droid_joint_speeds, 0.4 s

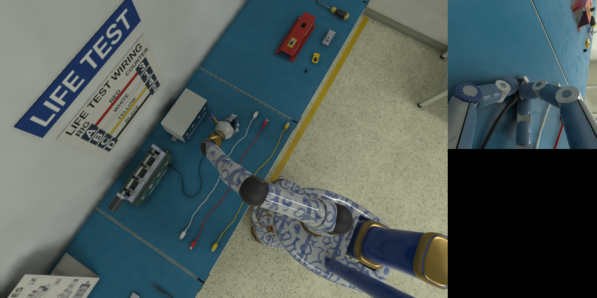R joints -14 65 -29 80 138 -52 4, 588 -250 18, -7 -84 -53, -88 -20 43, 7, tips 0 -14 145, 4 2 140, -12 10 145. Torso joints 534. Base. Camera 439 149 1139, 11 -21 -97, -89 -46 0

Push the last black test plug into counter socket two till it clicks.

[-0.05, -0.12, -0.02, 0.13, -0.08, 0.09, -0.01, 1.00, 0.000, -0.006, 0.003, 0.007, 0.004, 0.005, -0.008, 0.000, 0.006, 0.000, 0.000, 0.000, 0.000]
